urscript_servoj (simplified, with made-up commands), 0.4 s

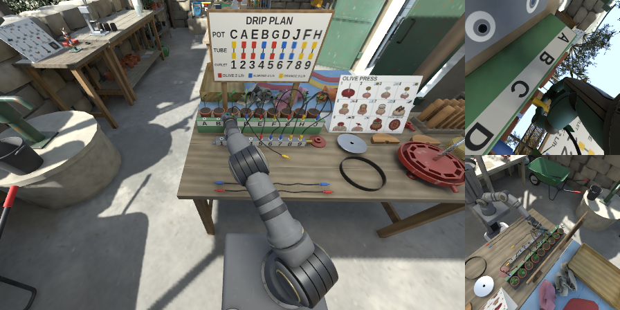R joints -34 59 -25 70 22 -24 -81, 748 172 957, 85 -48 -20, 49 87 -2, 1, tips 15 29 90, 16 48 92, 6 38 52. Torso joints 523. Base. Head 1 50. Camera 16 161 1491, 64 1 -77, 2 -100 0
servoj([-0.5988, 1.0278, -0.4285, 1.2135, 0.3764, -0.4121, -1.4086])
rq_move(250)
set_thumb([0.015, 0.029, 0.090])
set_index([0.016, 0.048, 0.092])
set_middle([0.006, 0.038, 0.052])
set_torso([0.523])
set_base([0.000, 0.000, 0.0000])
set_head([0.0195, 0.8741])

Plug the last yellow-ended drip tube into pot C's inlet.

servoj([-0.5948, 1.0562, -0.4238, 1.2078, 0.3770, -0.4303, -1.4029])
rq_move(255)
set_thumb([0.017, 0.044, 0.081])
set_index([0.019, 0.032, 0.081])
set_base([0.000, 0.000, -0.0001])
